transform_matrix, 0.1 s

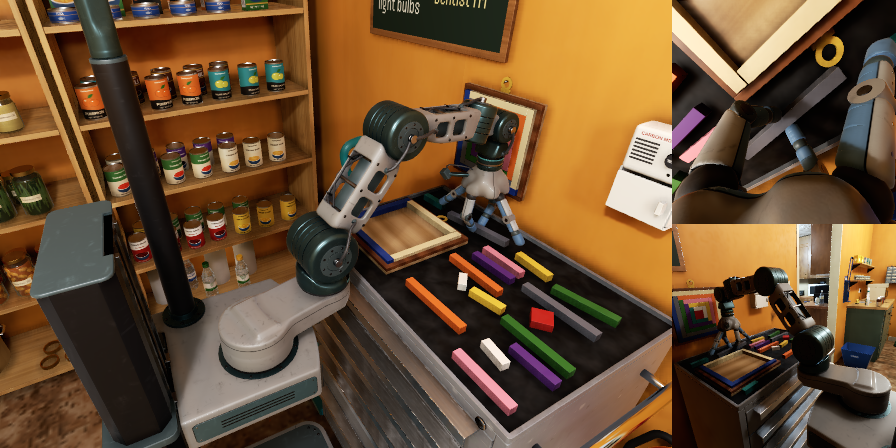R 672 77 988, 0 0 -100, 99 16 0, 15, tips 0 -17 157, 120 0 142, 0 16 158, -120 0 142. Base. Camera -34 -585 1567, 35 77 -54, 90 -43 -2
matrix: -0.157 0.988 -0.003 0.672 0.988 0.157 0.002 0.077 0.002 -0.003 -1.000 0.988; gripper: 0.015; thumb: 0.000 -0.017 0.157; index: 0.120 0.000 0.142; middle: 0.000 0.016 0.158; ring: -0.120 0.000 0.142
base: 0.000 0.000 0.000

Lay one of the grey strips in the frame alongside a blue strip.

matrix: -0.225 0.974 0.009 0.664 0.974 0.225 -0.001 0.083 -0.003 0.008 -1.000 1.011; gripper: 0.000; thumb: 0.000 -0.015 0.156; middle: 0.000 0.012 0.156
